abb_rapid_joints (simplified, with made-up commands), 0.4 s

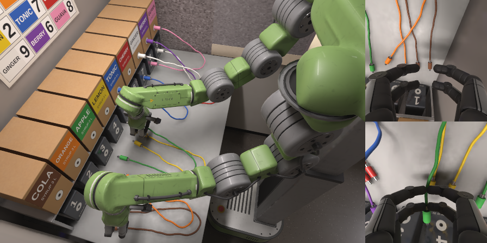R joints -34 29 24 53 117 135 69, 556 55 919, 10 -19 -98, 0 98 -19, 0, tips 18 -6 130, 18 9 130, -18 9 130, -18 -9 129. L joints 31 -15 76 58 126 145 14, 468 415 1001, 15 3 -99, -20 98 0, 24, tips 18 20 131, 18 -20 131, -18 -20 131, -18 20 131. Torso joints 757. Base. Camera 221 503 1721, 19 -53 -83, -96 -27 -4
T_ROB_R: MoveAbsJ [-33.6,28.7,23.6,53.0,117.0,134.9,69.3], v10, fine, tool0;
T_ROB_R: g_MoveTo 0.0;
T_ROB_R: Set_thumb [18.3,-5.9,130.5];
T_ROB_R: Set_index [18.4,9.0,130.3];
T_ROB_R: Set_middle [-18.4,9.5,129.6];
T_ROB_R: Set_ring [-18.4,-8.6,129.5];
T_ROB_L: MoveAbsJ [31.1,-14.7,76.2,58.0,125.9,144.6,14.4], v10, fine, tool0;
T_ROB_L: g_MoveTo 24.3;
T_ROB_L: Set_thumb [18.4,20.3,130.8];
T_ROB_L: Set_index [18.4,-19.9,130.8];
T_ROB_L: Set_middle [-18.4,-19.9,130.8];
T_ROB_L: Set_ring [-18.4,20.1,130.8];
Set_torso [756.8];
Set_base [0.0,0.0,0.0];

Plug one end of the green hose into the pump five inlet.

T_ROB_R: MoveAbsJ [-30.0,27.4,23.1,50.9,110.3,132.2,65.2], v200, fine, tool0;
T_ROB_R: Set_thumb [18.3,12.1,115.5];
T_ROB_R: Set_index [18.4,-19.6,107.4];
T_ROB_R: Set_middle [-18.4,-17.5,108.5];
T_ROB_R: Set_ring [-18.4,18.4,108.5];
T_ROB_L: MoveAbsJ [31.1,-14.8,76.3,58.0,125.9,144.7,14.4], v10, fine, tool0;
T_ROB_L: g_MoveTo 24.0;
T_ROB_L: Set_thumb [18.4,20.6,130.7];
T_ROB_L: Set_index [18.4,-19.4,130.3];
T_ROB_L: Set_middle [-18.4,-19.4,130.3];
T_ROB_L: Set_ring [-18.4,19.6,130.3];
Set_base [-0.1,0.0,0.0];
